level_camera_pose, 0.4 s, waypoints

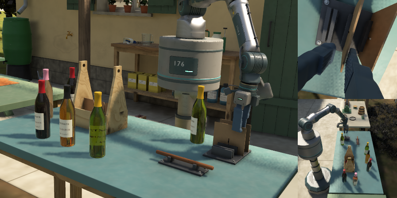R 356 402 1270, -7 100 5, 58 0 81, 22. Base. Camera 514, 1 23 97, 100 -4 0
R589600568493600505558500581022 B500500500

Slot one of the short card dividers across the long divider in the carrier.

R589604567493600505558500581022
